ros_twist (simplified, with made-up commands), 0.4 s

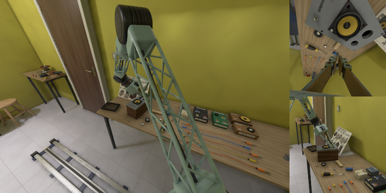R 768 -172 193, -24 -67 -70, 88 -45 13, 7. Base. Head -24 32. Camera 61 174 722, 77 -34 -54, -40 -92 0

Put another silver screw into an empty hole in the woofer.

twist: {linear: {x: 0.105, y: 0.118, z: 0.004}, angular: {x: -0.98, y: 0.40, z: 0.36}}
gripper: {position: 0.000}
cmd_vel: {linear: {x: 0.000, y: 0.000}, angular: {z: 0.000}}
head: {pan: 0.00, tilt: 0.00}
